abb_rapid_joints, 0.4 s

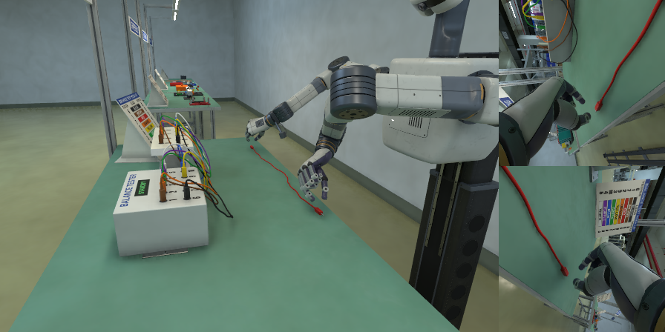R joints 46 102 -78 107 15 -41 42, 415 -676 49, 2 -72 -69, 100 3 0, 10, tips 15 29 124, 15 65 125, 7 43 74, -10 40 66, -22 39 60. L joints 95 -11 -117 105 70 -115 102, 397 9 49, -2 71 -70, -100 -3 0, 11, tips 15 -28 124, 15 -65 125, 6 -44 74, -10 -40 66, -22 -39 59. Torso joints 689. Camera 781 760 421, -22 -92 -33, -97 24 0
T_ROB_R: MoveAbsJ [46.2,101.7,-78.3,107.3,14.5,-40.7,42.1], vmax, fine, tool0;
T_ROB_R: g_MoveTo 10.4;
T_ROB_R: Set_thumb [15.0,28.9,124.1];
T_ROB_R: Set_index [15.3,65.3,125.4];
T_ROB_R: Set_middle [6.6,43.5,74.4];
T_ROB_R: Set_ring [-9.7,39.9,65.8];
T_ROB_R: Set_little [-21.6,39.0,59.8];
T_ROB_L: MoveAbsJ [94.8,-11.2,-116.9,104.8,69.6,-115.1,101.6], vmax, fine, tool0;
T_ROB_L: g_MoveTo 11.0;
T_ROB_L: Set_thumb [15.0,-28.4,124.3];
T_ROB_L: Set_index [15.4,-65.2,125.4];
T_ROB_L: Set_middle [6.4,-43.7,73.9];
T_ROB_L: Set_ring [-10.3,-40.0,65.7];
T_ROB_L: Set_little [-21.6,-39.0,59.3];
Set_torso [689.1];

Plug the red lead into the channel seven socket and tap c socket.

T_ROB_R: MoveAbsJ [46.0,100.9,-79.2,106.3,13.2,-40.1,43.8], vmax, fine, tool0;
T_ROB_R: g_MoveTo 10.3;
T_ROB_R: Set_thumb [14.8,29.0,124.0];
T_ROB_R: Set_index [14.7,65.6,125.3];
T_ROB_R: Set_middle [6.5,43.5,74.6];
T_ROB_R: Set_ring [-9.8,39.8,65.8];
T_ROB_R: Set_little [-21.3,39.5,59.9];
T_ROB_L: MoveAbsJ [93.7,-11.4,-117.8,103.4,69.2,-114.7,101.9], vmax, fine, tool0;
T_ROB_L: Set_thumb [15.1,-28.5,124.3];
T_ROB_L: Set_index [15.4,-65.2,125.5];
T_ROB_L: Set_middle [6.5,-43.8,73.4];
T_ROB_L: Set_ring [-10.3,-40.0,65.8];
T_ROB_L: Set_little [-20.9,-39.4,59.1];
